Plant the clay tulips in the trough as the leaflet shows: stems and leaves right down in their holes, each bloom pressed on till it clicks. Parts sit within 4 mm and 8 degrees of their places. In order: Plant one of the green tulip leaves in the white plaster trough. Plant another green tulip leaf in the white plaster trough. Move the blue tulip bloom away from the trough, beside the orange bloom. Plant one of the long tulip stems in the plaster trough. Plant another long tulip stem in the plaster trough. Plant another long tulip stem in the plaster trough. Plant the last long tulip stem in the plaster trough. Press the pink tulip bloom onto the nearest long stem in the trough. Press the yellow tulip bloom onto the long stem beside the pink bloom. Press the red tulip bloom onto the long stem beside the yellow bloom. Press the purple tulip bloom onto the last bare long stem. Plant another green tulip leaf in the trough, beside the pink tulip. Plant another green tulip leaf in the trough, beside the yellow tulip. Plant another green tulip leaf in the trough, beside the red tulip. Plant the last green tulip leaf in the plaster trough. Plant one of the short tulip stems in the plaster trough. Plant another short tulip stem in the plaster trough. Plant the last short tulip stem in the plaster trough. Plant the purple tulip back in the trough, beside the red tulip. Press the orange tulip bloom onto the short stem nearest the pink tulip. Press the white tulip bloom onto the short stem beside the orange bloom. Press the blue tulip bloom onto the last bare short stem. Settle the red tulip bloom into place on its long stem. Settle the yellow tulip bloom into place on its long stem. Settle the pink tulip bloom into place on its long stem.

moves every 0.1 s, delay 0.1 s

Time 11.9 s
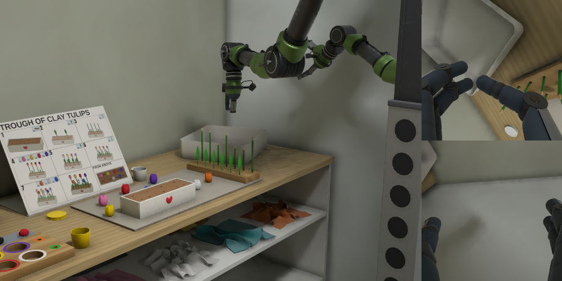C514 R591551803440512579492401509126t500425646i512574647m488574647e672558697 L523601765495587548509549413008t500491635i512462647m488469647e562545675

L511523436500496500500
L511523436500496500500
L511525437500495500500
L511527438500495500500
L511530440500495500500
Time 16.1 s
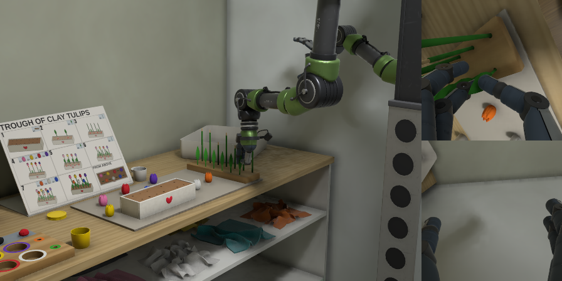C514 R590551803440512579492401509126t500425646i512574647m488574647e672558697 L531633717488589545519546413003t500493636i512464647m488484649e580558636

L496460495t500493495
L483461484
L469466472
L459473463
L455478459
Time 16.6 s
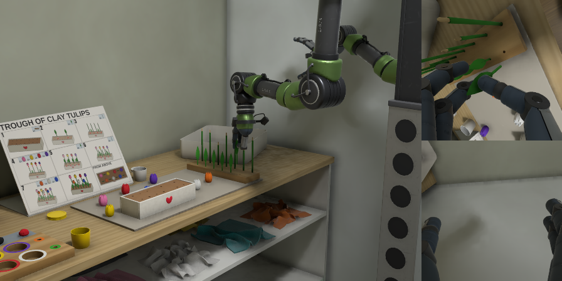C514 R591551803440512579492401509126t500425646i512574647m488574647e672558697 L524617711488589545519546413002t500493635i512464647m488483649e581558634

L453484458499499500500
L452489457
L451493456499499500500
L452495456
L451496456499500500500
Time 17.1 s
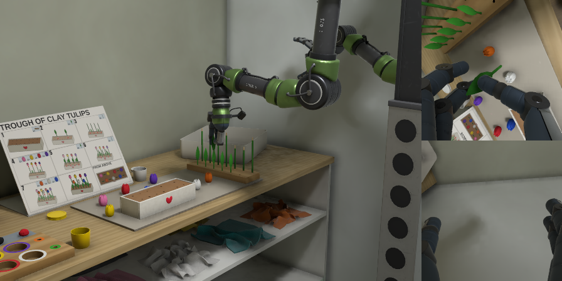C514 R590551803440512579492401509126t500425646i512574647m488574647e672558697 L505612695489589544520546413002t500493635i512464647m488483649e578558635

L451496456
L451497456499499500500
L452497456499499500500
L452497456
L452497456
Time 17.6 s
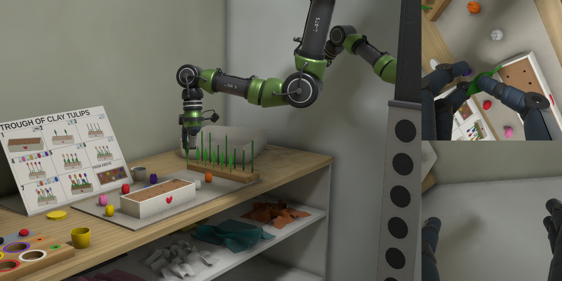C514 R590551803440512579492401509126t500425646i512574647m488574647e672558697 L483611676489589544520545413002t500493635i512464647m488483649e567557638

L452500456499499500500
L452503456
L453508457
L456512459499500500500
L464516466
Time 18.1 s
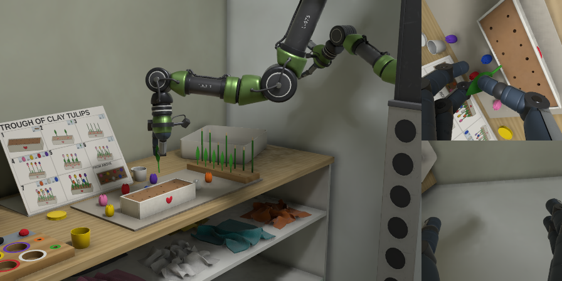C514 R590551803440512579492401509126t500425646i512574647m488574647e672558697 L462612657490589544521545413002t500493635i512464647m488483649e550552637

L473519474
L484521484
L492521492
L498515497
hold
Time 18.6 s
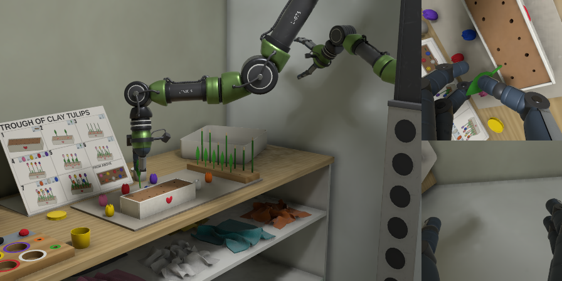C514 R590551803440512579492401509126t500425646i512574647m488574647e672558697 L450620646491590543521544413002t500493635i512464647m488483649e537546634

hold
hold
hold
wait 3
L502498501
hold
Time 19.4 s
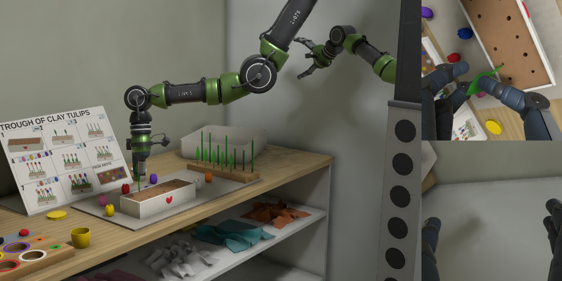C514 R590551803440512579492401509126t500425646i512574647m488574647e672558697 L450622646490590543521544413002t500493635i512464647m488483649e536546634

hold
hold
L502501499
L502503499
L502504499
L501503499
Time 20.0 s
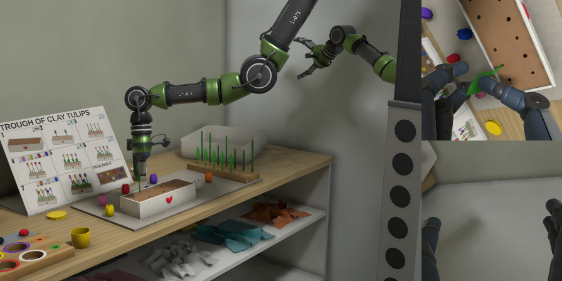C514 R590551803440512579492401509126t500425646i512574647m488574647e672558697 L450623646490590543521544413002t500493635i512464647m488483649e536546634

L501504499
L501504500
L502503500
hold
hold
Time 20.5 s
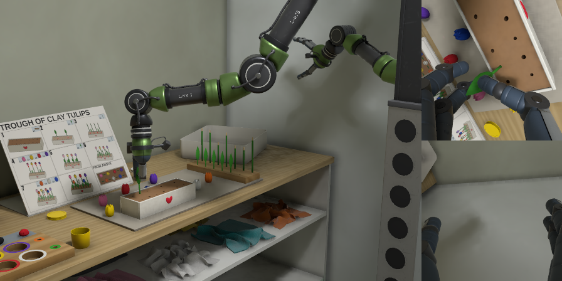C514 R590551803440512579492401509126t500425646i512574647m488574647e672558697 L450625646490590543521544413002t500493635i512464647m488483649e536546634

L501499500
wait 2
L502501499501500502500
L504503498502500504500
L505506498503500505500
L505508498503500505500
L503509499
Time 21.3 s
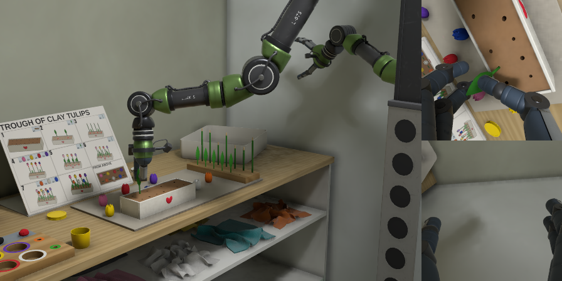C514 R590551803440512579492401509126t500425646i512574647m488574647e672558697 L451627646486588545519547414002t500493635i512464647m488483649e539548633

L502511499
L501510500
L501508500
hold
hold
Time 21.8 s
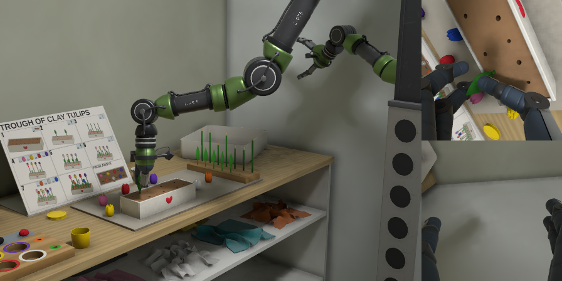C514 R590551803440512579492401509126t500425646i512574647m488574647e672558697 L451631646485587546518549414002t500492635i512464647m488483649e539548633

hold
Lt500509506i500499499m500491500
Lt500521511m500485500
Lt500530514
Lt500515507i500499500m500485499
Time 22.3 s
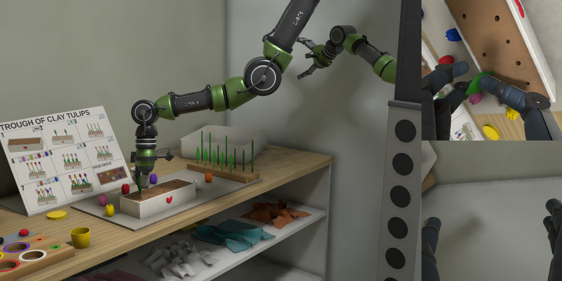C514 R590551803440512579492401509126t500425646i512574647m488574647e672558697 L451632646485587546518548414017t500503642i512463646m488475649e539548633

Lt500496499m500495499
Lt500485494m500500498
Lt500486494
hold
Lt500496498
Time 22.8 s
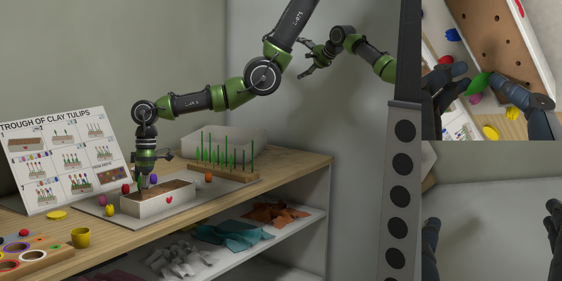C514 R590551803440512579492401509126t500425646i512574647m488574647e672558697 L451631646484587546518548414019t500502642i512463646m488469647e539548633

hold
hold
L501488500t500499500
L502477501
L506469505
L512469512
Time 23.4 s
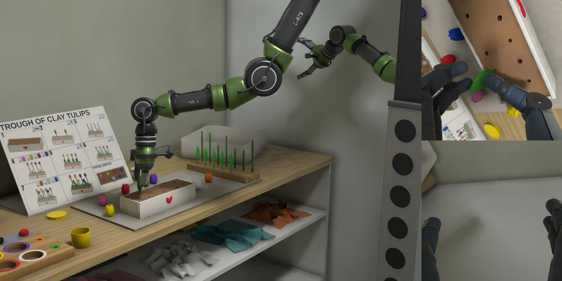C514 R590551803440512579492401509126t500425646i512574647m488574647e672558697 L451627646484587546518548414016t500499640i512463646m488469647e541549633

L523474524
L533481535500500499500
L540488542
L543493545
L544497545501501499500
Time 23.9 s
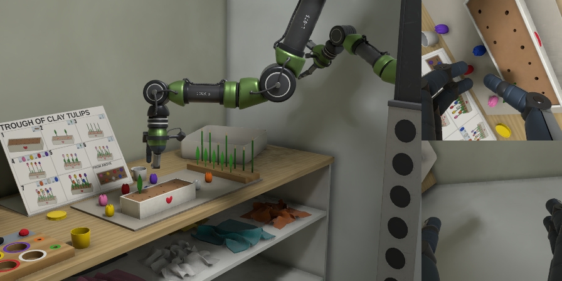C514 R590551803440512579492401509126t500425646i512574647m488574647e672558697 L463618658485588545519548414016t500499640i512463646m488469647e555554637

L544501546
L543503546
L543505546501500499500
L543505545
L544505545501501498500
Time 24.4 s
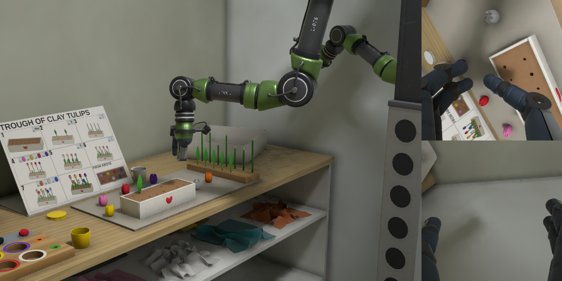C514 R590551803440512579492401509126t500425646i512574647m488574647e672558697 L482619679486588546519548414016t500499640i512463646m488469647e568557638

L544505545
L543505546
L543506545501500499500
L543506545
L543505545
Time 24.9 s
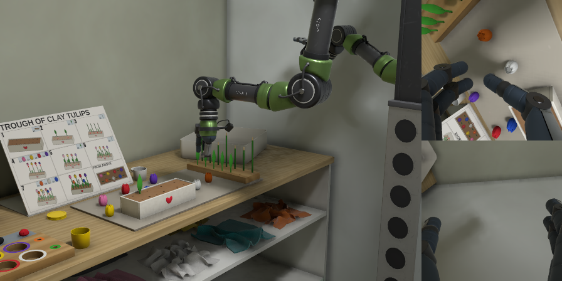C514 R590551803440512579492401509126t500425646i512574647m488574647e672558697 L500622699487588546519548414016t500499640i512463646m488469647e575558638

L543505545501501498500
L542505544
L540505542
L533504534
L524503525
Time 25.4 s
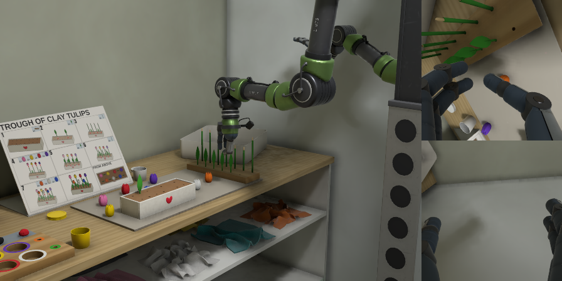C514 R590551803440512579492401509126t500425646i512574647m488574647e672558697 L518624718488588546520548414016t500499640i512463646m488469647e576558641

L514501514
hold
hold
hold
hold
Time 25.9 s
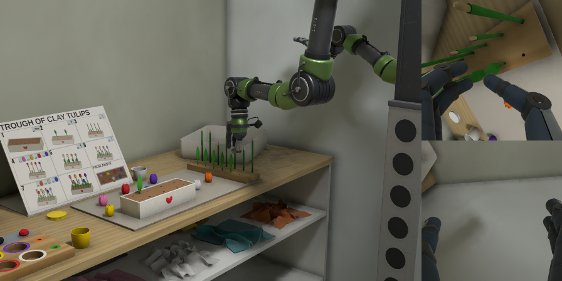C514 R590551803440512579492401509126t500425646i512574647m488574647e672558697 L523625724489588547520548415016t500499640i512463646m488469647e576557642

hold
hold
L500500498
hold
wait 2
Lt500492494
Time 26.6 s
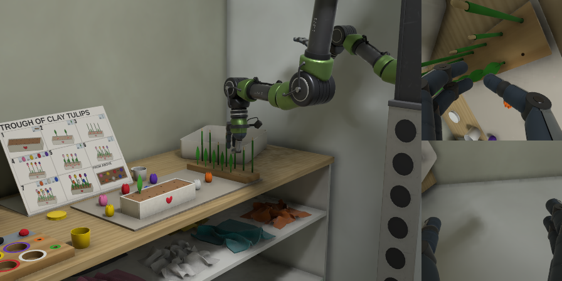C514 R590551803440512579492401509126t500425646i512574647m488574647e672558697 L523625723489588547520548415016t500499640i512463646m488469647e576558642

hold
Lt500493495
hold
hold
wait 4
L501506501498500501500
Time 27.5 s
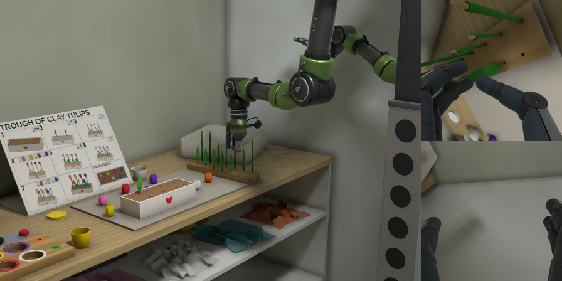C514 R590551803440512579492401509126t500425646i512574647m488574647e672558697 L523625723489588547520548415008t500491635i512463646m488469647e576558642

L502513503495500502500
L502519503
L502521501
L501521499
L501519498
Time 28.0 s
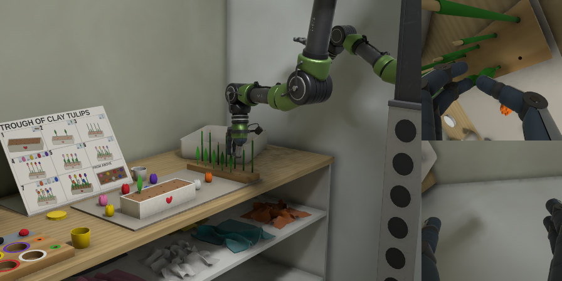C514 R590551803440512579492401509126t500425646i512574647m488574647e672558697 L523632724488589543519545412008t500491635i512463646m488469647e574557645

L500512498
hold
hold
hold
Li500501500m500508499
Lm500515500
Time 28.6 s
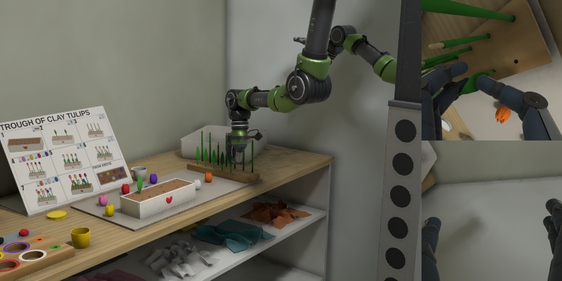C514 R590551803440512579492401509126t500425646i512574647m488574647e672558697 L523636724487589543519545413008t500491635i512463646m488470647e574557646

Lm500515500
Lm500515499
Lm500516497
L501500499m500517496
Lt500498499
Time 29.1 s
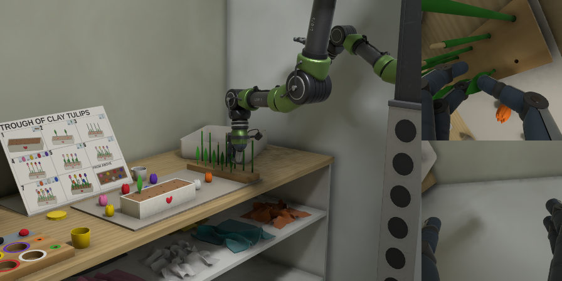C514 R591551803440512579492401509126t500425646i512574647m488574647e672558697 L523636724487589543519545413003t500492636i512463646m488482648e574557646

Lt500496498
Lt500494497
Lt500492496
hold
hold
hold
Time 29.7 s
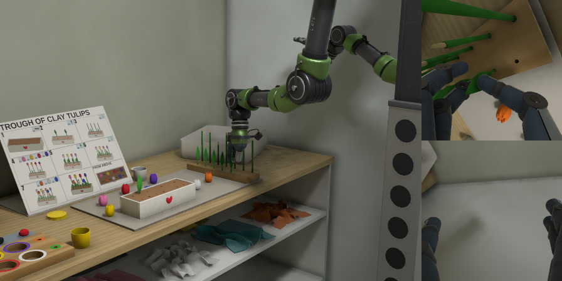C514 R590551803440512579492401509126t500425646i512574647m488574647e672558697 L523636724487589543519545413002t500491636i512463646m488482649e574557646

L501498498501500500500
L500494498502500499500
L500486498
L500477499
L499467497
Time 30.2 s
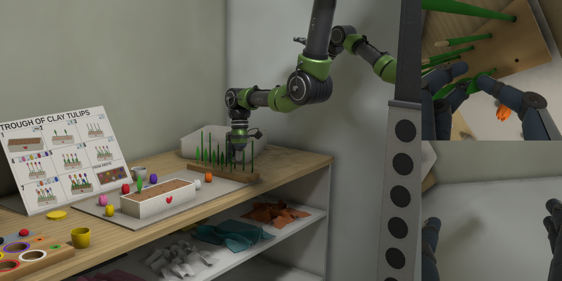C514 R590551803440512579492401509126t500425646i512574647m488574647e672558697 L523634724488589545519546413002t500491636i512463646m488482649e574557644

L494461493
L481466480
L468476467
L459485457
L455488454
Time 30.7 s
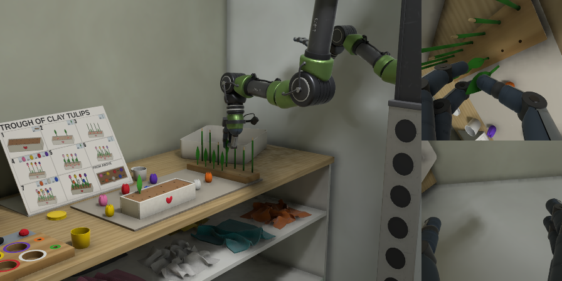C514 R591551803440512579492401509126t500425646i512574647m488574647e672558697 L516620716488589545519546413002t500491636i512463646m488482649e575558641

L455489453500499500500
L455490453
L455490453
L454490453
L454490452
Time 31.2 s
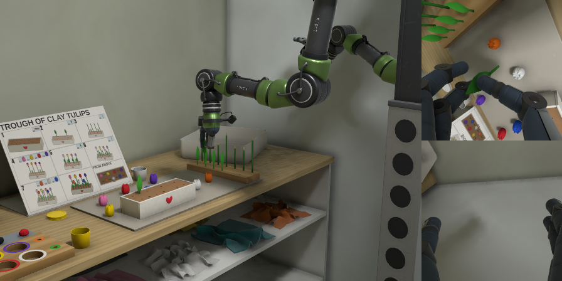C514 R590551803440512579492401509126t500425646i512574647m488574647e672558697 L496615696489588545520547414002t500491636i512463646m488482649e571557640

L455492452499499500500
L455497453
L457504455
L464511461
L472516470
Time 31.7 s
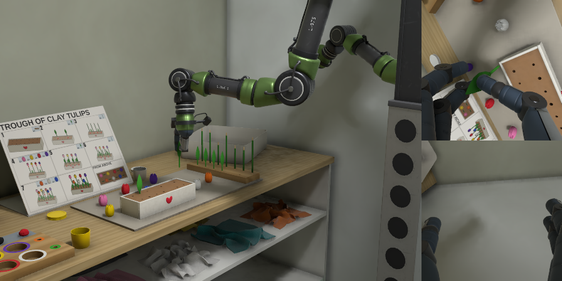C514 R590551803440512579492401509126t500425646i512574647m488574647e672558697 L476614676489589545521546414002t500491636i512463646m488482649e560555639

L483520481
L491521490
L498515495
L500507498
hold
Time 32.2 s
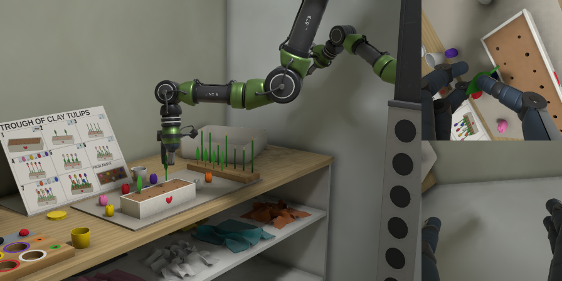C514 R590551803440512579492401509126t500425646i512574647m488574647e672558697 L469622669489589545521546414002t500491636i512463646m488482649e555554639

hold
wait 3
L502499501
hold
hold
hold
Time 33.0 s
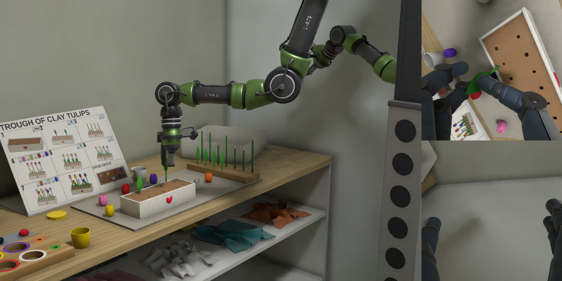C514 R590551803440512579492401509126t500425646i512574647m488574647e672558697 L469622669488589544521546414002t500491636i512463646m488482649e556554639

L504501497
L506502494
L506503494
L504503497
L502504499
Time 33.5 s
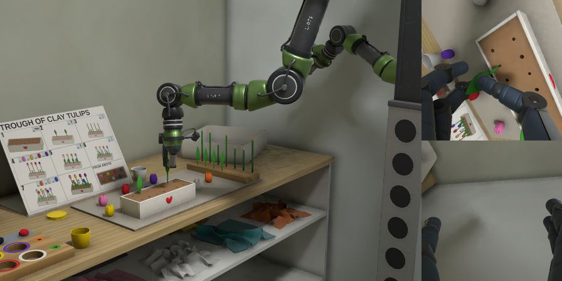C514 R590551803440512579492401509126t500425646i512574647m488574647e672558697 L471623668488589544521546414002t500491636i512463646m488482649e557555638

L501505500
L500504500
hold
hold
hold
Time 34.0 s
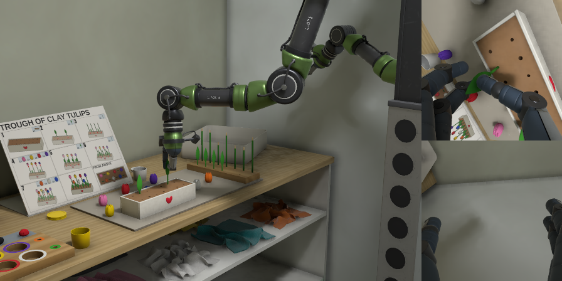C514 R590551803440512579492401509126t500425646i512574647m488574647e672558697 L471625668488589544521546414002t500491636i512463646m488482649e557554639

L501501500499500500500
L501502501497500500500
L501505501497500500500
L501507502497500499500
L501509501
L501510500499500500500
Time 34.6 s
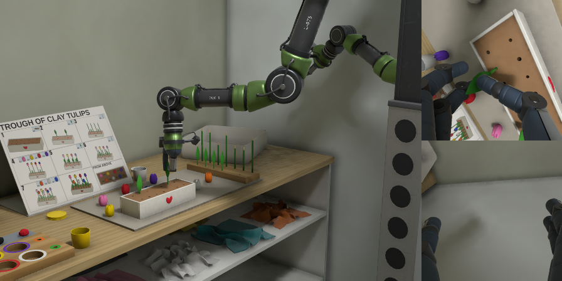C514 R590551803440512579492401509126t500425646i512574647m488574647e672558697 L471627668489590541521543412002t500491636i512463646m488482649e555554640

L501509499
L501508500
hold
L501502500
hold
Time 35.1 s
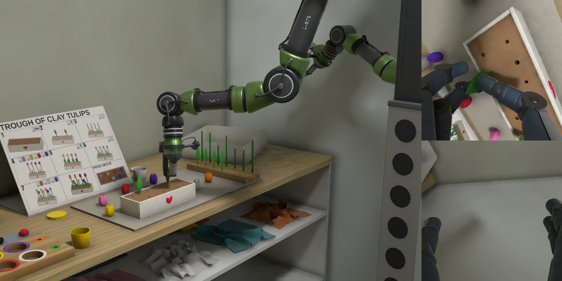C514 R590551803440512579492401509126t500425646i512574647m488574647e672558697 L470631668489591541521542412002t500491636i512463646m488481649e555554640

hold
Lt500509506i500499500m500485500
Lt500514509
Lt500520510
Lt500508504m500490499
Lt500498498m500498498
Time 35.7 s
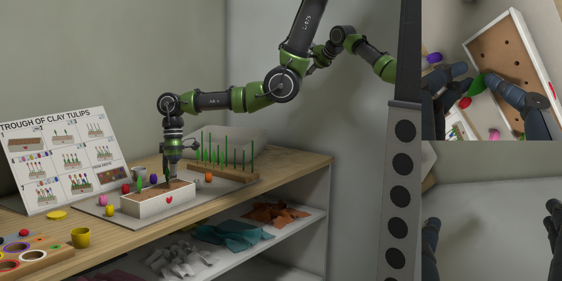C514 R590551803440512579492401509126t500425646i512574647m488574647e672558697 L471631669489591541521542412019t500503644i512463646m488469649e555554640

Lt500492496m500501498
hold
Lt500497498m500502499
hold
hold
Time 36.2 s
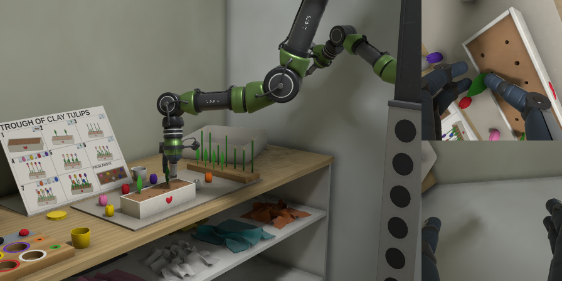C514 R590551803440512579492401509126t500425646i512574647m488574647e672558697 L471631669489591541521542412017t500499641i512463646m488469647e555554640

L501488500
L501477499
L501470499
L501472499
L501481500
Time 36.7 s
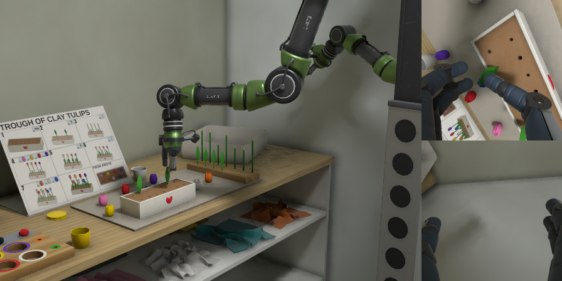C514 R590551803440512579492401509126t500425646i512574647m488574647e672558697 L470624668488591541521542412016t500499641i512463646m488469647e556554639

hold
hold
hold
L497497500501496502500t500516504i500512500m500506500
L492494500501492503500t500531505i500508500m500501500
L487490501502487506500t500529504m500501500
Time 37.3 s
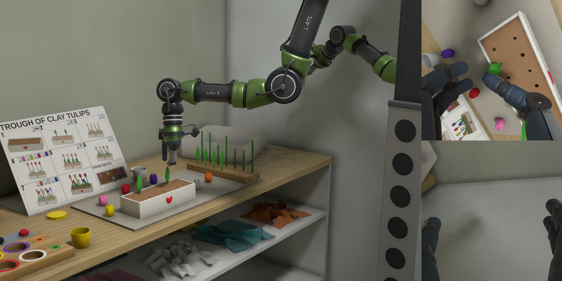C514 R590551803440512579492401509126t500425646i512574647m488574647e672558697 L470620669487590541522543413020t500506643i512467647m488471647e556554639

L483488501503483507500
L480487502504481508500
L479486502504480509500
L478486502504479509500t500501500
L479487502504479509500
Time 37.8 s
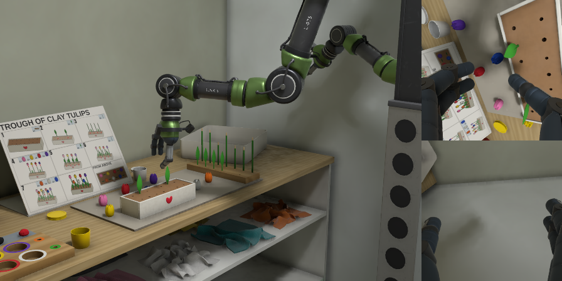C514 R590551803440512579492401509126t500425646i512574647m488574647e672558697 L462616669469587539537549421042t500530645i512470646m488471647e556554639

L480487501504479509500
L481488500504479509500
L482489499505479508500
L483490498506479507500
L484490498506479507500
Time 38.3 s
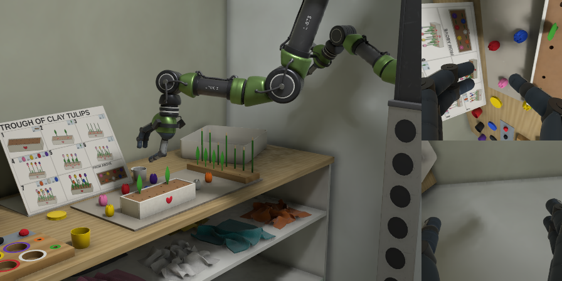C514 R590551803440512579492401509126t500425646i512574647m488574647e672558697 L451610669445578530554560442043t500530645i512470646m488471647e556554640

L486491497506479507500
L486491497506480507500
L487491496507480507500
L487492496507479507500
L488492496507479507500
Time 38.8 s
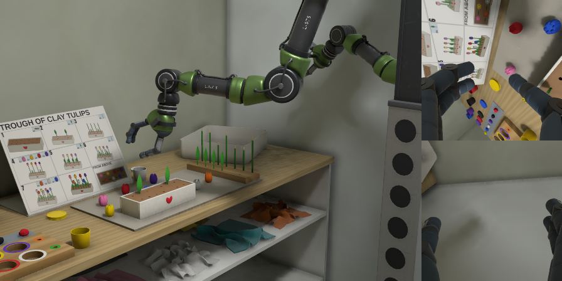C514 R590551803440512579492401509126t500425646i512574647m488574647e672558697 L444606668430569517562571466043t500530645i512470646m488471647e555554640

L490494495507479506500
L491494495507479505500
L493496494508479505500
L494496494509480505500
L496497494509480504500
